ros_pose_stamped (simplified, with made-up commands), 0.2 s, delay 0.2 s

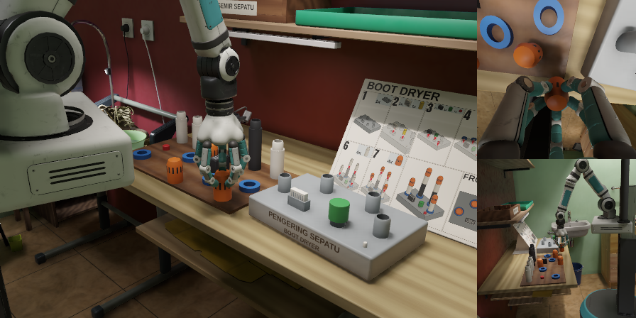R 421 110 849, 2 -2 -100, -50 -87 1, 35, tips 0 -25 146, 24 -8 146, 15 21 147, -15 21 146, -24 -8 146. Base. Camera -1 -692 1254, 47 80 -37, 87 -50 1
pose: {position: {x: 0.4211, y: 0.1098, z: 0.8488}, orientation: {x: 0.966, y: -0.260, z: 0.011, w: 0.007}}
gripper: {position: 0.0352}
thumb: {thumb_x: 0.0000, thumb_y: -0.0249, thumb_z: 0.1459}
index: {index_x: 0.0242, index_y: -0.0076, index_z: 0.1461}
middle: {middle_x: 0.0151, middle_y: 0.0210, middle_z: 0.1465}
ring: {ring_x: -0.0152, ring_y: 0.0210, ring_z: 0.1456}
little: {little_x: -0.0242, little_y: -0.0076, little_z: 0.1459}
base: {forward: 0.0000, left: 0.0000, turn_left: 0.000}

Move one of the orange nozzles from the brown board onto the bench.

pose: {position: {x: 0.3972, y: 0.1039, z: 0.8181}, orientation: {x: 0.954, y: -0.300, z: 0.008, w: 0.005}}
gripper: {position: 0.0206}
thumb: {thumb_x: 0.0000, thumb_y: -0.0029, thumb_z: 0.1338}
index: {index_x: -0.0058, index_y: 0.0023, index_z: 0.1261}
middle: {middle_x: -0.0045, middle_y: -0.0070, middle_z: 0.1255}
ring: {ring_x: 0.0023, ring_y: -0.0040, ring_z: 0.1271}
little: {little_x: 0.0048, little_y: 0.0014, little_z: 0.1269}
